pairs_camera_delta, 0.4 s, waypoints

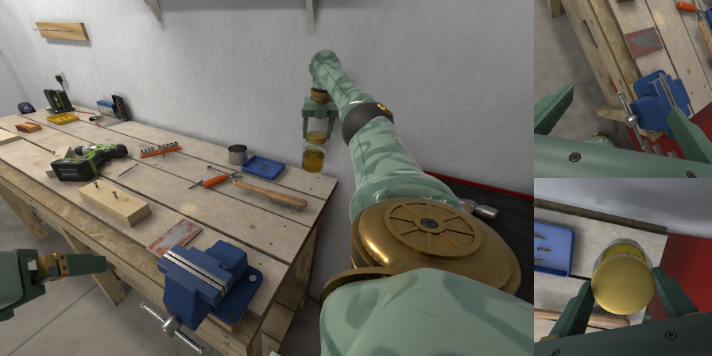R 165 -144 780, 1 77 64, 100 4 -7, 67. L -273 138 293, 0 30 95, 89 -43 14, 110. Camera 502, 0 -83 -56

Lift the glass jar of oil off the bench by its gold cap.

R: position x=-61 y=-7 z=-66 rotation rx=+0.5 ry=-0.2 rz=+0.4 grip=-10 | L: position x=-12 y=+4 z=+21 rotation rx=+8.0 ry=+4.0 rz=+5.6
